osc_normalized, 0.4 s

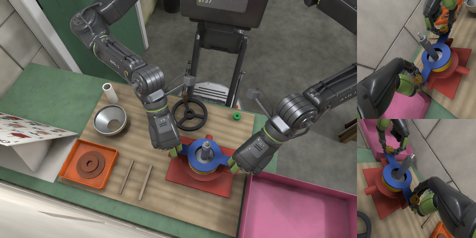R 552 -38 148, 0 1 -100, 82 57 0, 21, tips 14 28 124, 24 63 126, 6 63 125, -10 43 56, -22 42 51. L 553 164 148, 0 0 -100, -82 57 0, 20, tips 16 -30 124, 24 -66 125, 6 -63 125, -10 -43 56, -22 -41 51. Base. Camera 778 65 787, -43 -15 -89, -27 96 -3

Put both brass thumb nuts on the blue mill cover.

[0.000, 0.000, 0.000, 0.000, 0.000, 0.000, 0.27, -0.014, -0.145, 0.024, 0.005, 0.123, 0.014, 0.001, 0.104, 0.020, -0.001, 0.000, 0.006, -0.001, 0.001, 0.008, 0.000, 0.000, 0.000, 0.000, 0.000, 0.000, 0.28, -0.010, 0.153, 0.031, 0.007, -0.113, 0.017, 0.002, -0.111, 0.018, 0.000, 0.000, 0.000, 0.000, 0.000, 0.000, 0.000, 0.000, 0.000]
